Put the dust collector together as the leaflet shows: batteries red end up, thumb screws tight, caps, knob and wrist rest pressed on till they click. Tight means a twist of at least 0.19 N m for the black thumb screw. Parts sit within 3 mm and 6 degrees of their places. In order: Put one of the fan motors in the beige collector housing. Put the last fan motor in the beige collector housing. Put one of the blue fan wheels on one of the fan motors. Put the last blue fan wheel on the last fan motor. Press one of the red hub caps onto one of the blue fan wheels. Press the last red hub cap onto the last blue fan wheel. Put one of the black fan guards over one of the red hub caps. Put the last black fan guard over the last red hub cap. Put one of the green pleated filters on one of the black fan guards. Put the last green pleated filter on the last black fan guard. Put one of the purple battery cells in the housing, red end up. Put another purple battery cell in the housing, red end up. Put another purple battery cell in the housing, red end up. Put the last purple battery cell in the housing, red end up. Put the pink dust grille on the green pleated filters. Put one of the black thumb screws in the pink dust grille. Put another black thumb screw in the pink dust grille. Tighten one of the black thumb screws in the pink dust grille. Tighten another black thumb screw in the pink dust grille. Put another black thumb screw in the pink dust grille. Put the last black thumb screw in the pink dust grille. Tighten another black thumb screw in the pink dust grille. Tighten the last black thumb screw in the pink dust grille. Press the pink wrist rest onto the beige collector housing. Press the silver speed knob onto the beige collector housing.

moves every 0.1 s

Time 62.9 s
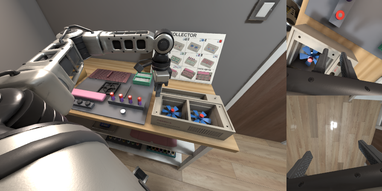C543 R648535229500600500495500600110e603492173 L511576337500600500491500600029e439525339 E537544

L443507527500489500500
L443507528500489501503
L443506528500489501500
L442507528500489501500
L442507527500489501500
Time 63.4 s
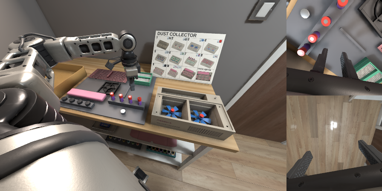C543 R648535229500600500495500600110e603492173 L481580351500600500471500596032e413529327 E537544

L443507527500489500500
L443507528501489500500
L446508527501489501500
L451511523500489501500
L463516518500491500500
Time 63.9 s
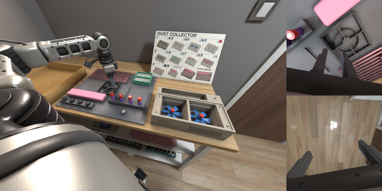C543 R648535229500600500495500600110e603492173 L452584365500600500453500588032e400529315 E537544

L476521511
L489518505
L496510502
hold
hold
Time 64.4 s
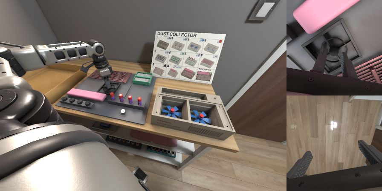C543 R648535229500600500495500600110e603492173 L445591368500600500449500586032e398529313 E537544

hold
hold
L501502500499500497500
L500505499498500495500
L499509499498500495500
L500509499499500497497
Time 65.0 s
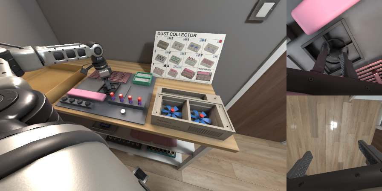C543 R648535229500600500495500600110e603492173 L445594368506600498449505586032e398529313 E537544

L500506500
L500502500500500500485
hold
L500498500
L501486499
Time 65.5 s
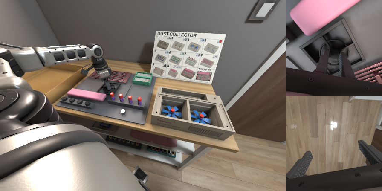C543 R648535229500600500495500600110e603492173 L445594368506600498450505586024e398529313 E537544

L506473497
L520467489501500501500
L534468481501500502500
L545472475501500503500
L551477472500500503500e520497522
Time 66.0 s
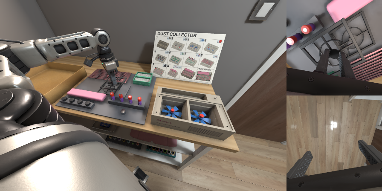C543 R648535229500600500495500600110e603492173 L461578359503600500449502586024e400529316 E537544

Re500498499 L555483470500500503500e526494526
L556488469500500503500e531493527
L556492468
L557496468
L558501468
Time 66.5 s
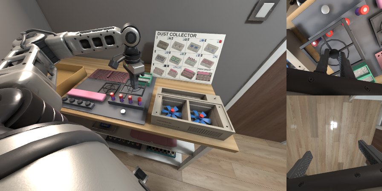C543 R648535229500600500495500600110e603492173 L490573343499600500449499586024e417526330 E537544

L558504468
L558504468e554494520
L557505469
L556504469
L554504470
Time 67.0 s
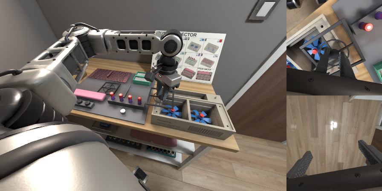C543 R648534229500600500495500600110e603492173 L521575326499600500449500586024e447524340 E537544

L544504476
L531503483
L516501491
hold
hold
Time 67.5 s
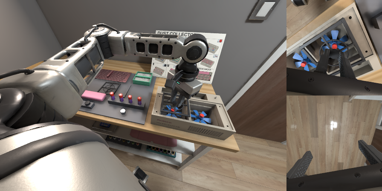C543 R648534229500600500495500600110e603492173 L532576319500600500449500586024e463524340 E537544

L500500501
L500501501501500499500
L501505501502500497500
L501508501503500495500
L501508501502500496500
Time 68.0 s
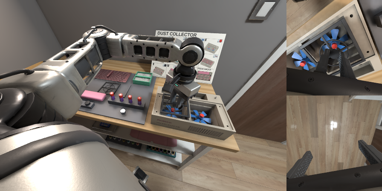C543 R648534229500600500495500600110e603492173 L532578320505600503449500586024e462525340 E537544

L500507500501500497500
L498505499
L497503498
L498504499500500501500
L499505500499500503500
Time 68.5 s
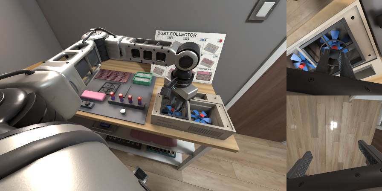C543 R648534229500600500495500600110e603492173 L532581319506600503449500586024e460526341 E537544

L500506500498500504500
L500507501498500504500
L500508501498500503500
L500509500
L500508500
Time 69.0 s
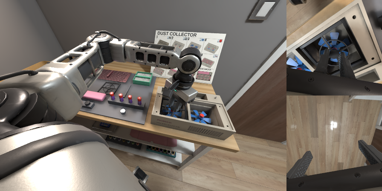C543 R648534229500600500495500600110e603492173 L532585320500600500449500586024e463528340 E537544

L501507501500500500500
L501505501
hold
hold
L500500500500500500500
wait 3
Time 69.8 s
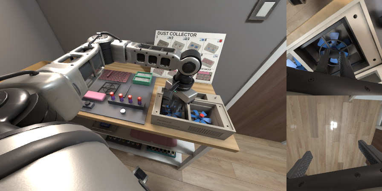C543 R648534229500600500495500600110e603492173 L532586320499600500449500586024e463529340 E537544

L500500500500500500510
L500500500500500500508
hold
L500491500500500499500
L500479500
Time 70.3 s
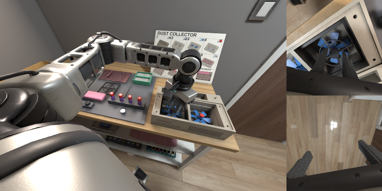C543 R648534229500600500495500600110e603492173 L532585320500600500449500586032e463529340 E537544

L499468501
L496465503
L486475508
L474490514
L461501522
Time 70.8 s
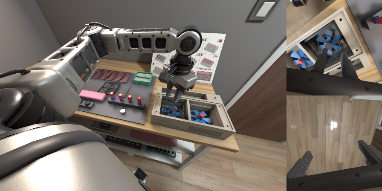C543 R648534229500600500495500600110e603492173 L526572323500600500449500586032e456524341 E537544

L452507527e446505496
L447509529e442505491
L446509529e444504486
L447509529
L447508530
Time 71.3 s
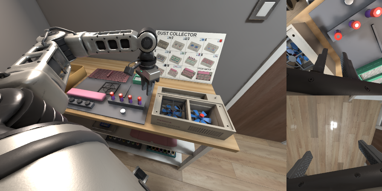C543 R648534229500600500495500600110e603492173 L499575338501600500449500586032e427526335 E537544

L447509529
L447509529
L447509530
L447509530
L447508529
